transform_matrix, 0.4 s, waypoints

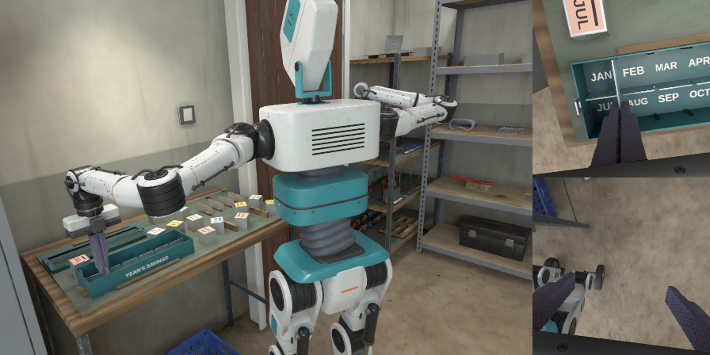R 288 -330 219, 0 0 -100, 0 -100 0, 128. L 105 650 71, 0 -1 -100, 40 -92 1, 1. Base. Camera -864 523 566, 89 -34 -29, -37 -93 -6
right matrix: 1.000 -0.001 0.000 0.288 -0.001 -1.000 0.001 -0.330 0.000 -0.001 -1.000 0.219; gripper: 0.128
left matrix: 0.917 0.399 -0.002 0.105 0.399 -0.917 -0.011 0.650 -0.006 0.009 -1.000 0.071; gripper: 0.001
base: 0.000 0.000 0.000

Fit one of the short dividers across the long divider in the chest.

left matrix: 0.918 0.398 -0.001 0.106 0.398 -0.918 -0.003 0.650 -0.002 0.002 -1.000 0.044; gripper: 0.000
